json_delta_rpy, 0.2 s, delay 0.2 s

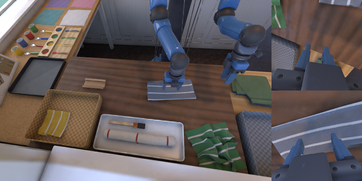R 581 -47 867, 0 0 -100, 6 -100 0, 70. L 558 212 953, 25 1 -97, -96 -11 -25, 32. Base. Camera 987 -154 1540, -47 -12 -87, -13 99 -6

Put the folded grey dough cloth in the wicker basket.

{"right": {"position": {"x": -4.5, "y": 1.5, "z": -4.9}, "rotation": {"roll": 0.0, "pitch": 0.0, "yaw": 1.7}}}
